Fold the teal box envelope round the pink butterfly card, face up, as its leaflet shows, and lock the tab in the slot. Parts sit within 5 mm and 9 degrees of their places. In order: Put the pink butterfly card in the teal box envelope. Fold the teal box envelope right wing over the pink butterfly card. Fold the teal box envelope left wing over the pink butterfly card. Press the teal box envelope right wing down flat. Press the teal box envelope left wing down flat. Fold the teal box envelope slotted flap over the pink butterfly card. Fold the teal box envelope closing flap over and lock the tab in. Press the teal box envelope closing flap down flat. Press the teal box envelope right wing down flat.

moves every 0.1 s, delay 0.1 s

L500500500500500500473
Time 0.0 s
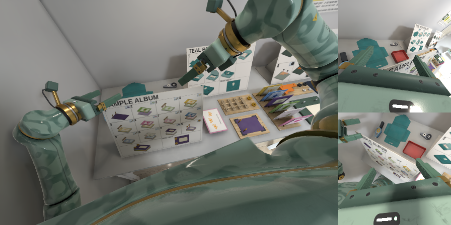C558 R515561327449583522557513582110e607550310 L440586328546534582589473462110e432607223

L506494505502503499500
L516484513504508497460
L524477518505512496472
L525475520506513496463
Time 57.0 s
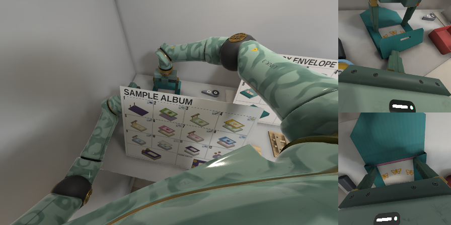C558 R494627372499600501599501485103e546546329 L478624349561557555570493429000e432598247

L500498509501500500510
L502500506
L502501504501501499524
L502501502501502499500
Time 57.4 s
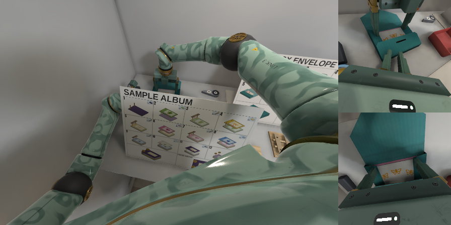C558 R494627372499600501599501485103e546546329 L479623351562556555570493428031e432597249

L502502501502503500500
L502503500505505504500e501500499
L501504500508507508500
L500504499510509510500
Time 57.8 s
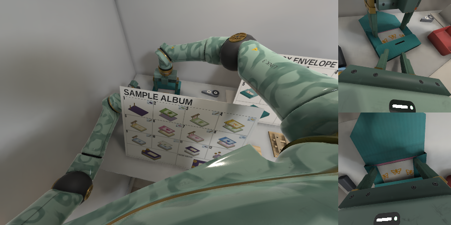C558 R494627372499600501599501485103e546546329 L480623351564555555565500424032e432597249

L499504500510509511500
L500504500510509512500
L500503500509508511500
L500503502505505507500
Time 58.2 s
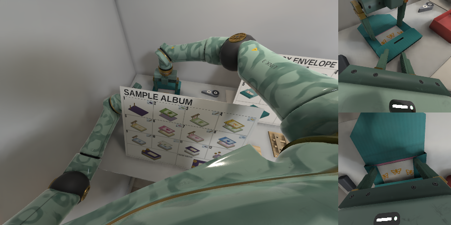C558 R494627372499600501599501485103e546546329 L480624350562556555555519419032e430597249

L500502505
L501502506
L501502506
L501505505
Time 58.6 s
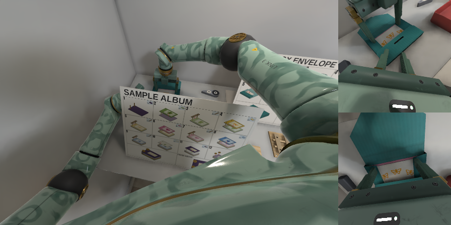C558 R494627372499600501599501485103e546546329 L480625351561558555550526418032e429596251

L501509502
L500509501
hold
hold
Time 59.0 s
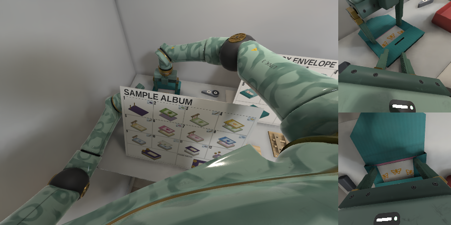C558 R494627373499600501599501485103e545546330 L480625353561556556550527418033e430595252

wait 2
L500507501
R502511497 L499504500
R502511495 L499504498
R501511491 L499504495
R500511486 L499504490
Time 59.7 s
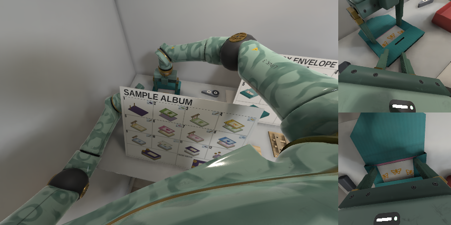C558 R494627372499600501599501485103e546546329 L480625352561557556550526418033e429596251

R500510480 L498504485e497508487
R499510478 L498504483e496509484
R499510476e505499501 L497504481e495508483
R499510476 L498504481
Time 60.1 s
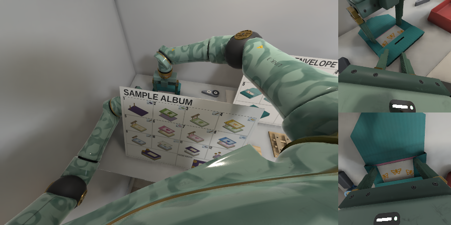C558 R493627367499600502599501485103e549544330 L479625347561557556551526418033e428598246

R499510477 L497503483
R499510482 L499503488
R500510487 L499503492
R500510490
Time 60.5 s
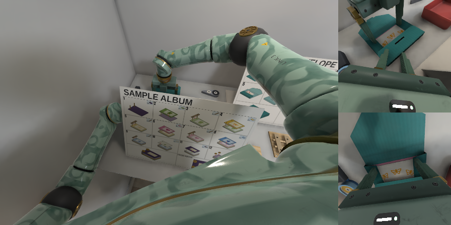C558 R493627360499600502599501485103e551542330 L479625340561557556551526418033e425601239

L500504498
hold
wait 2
R501510496 L500503501
R501510499 L500503502
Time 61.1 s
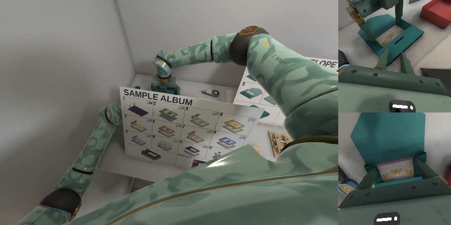C558 R493627360499600502599501485103e551542330 L479625339561557555551526418033e425601239

R500510499 L500503503
R499510500 L500503504
L500503504
hold
